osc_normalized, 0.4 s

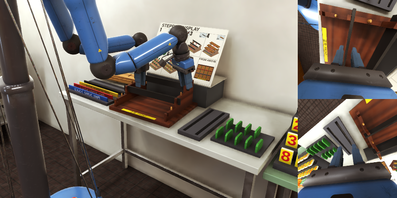R 514 -283 212, 24 0 -97, 2 100 0, 30. L 461 19 132, 0 -1 -100, 92 39 0, 26. Base. Camera -240 -1192 636, 49 78 -39, 85 -53 0

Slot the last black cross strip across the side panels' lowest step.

[0.000, 0.000, 0.000, 0.000, 0.000, 0.000, 0.37, -0.236, 0.535, -0.001, 0.012, 0.003, -0.033, 0.45, 0.000, 0.000, 0.000]
